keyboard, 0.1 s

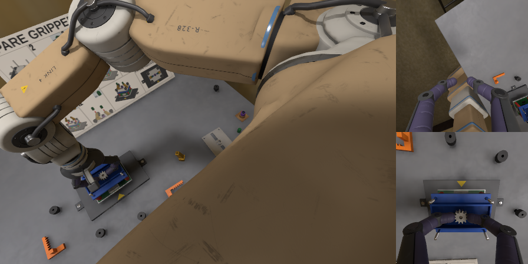R -274 542 162, 0 100 0, -80 0 -60, 20, tips 0 -21 131, 0 16 131. L -461 402 -223, 0 100 0, -22 0 97, 18, tips 0 18 146, 0 -17 146. Base. Head -54 60. Camera 618, 0 87 50, 100 0 0

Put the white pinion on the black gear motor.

R> x15
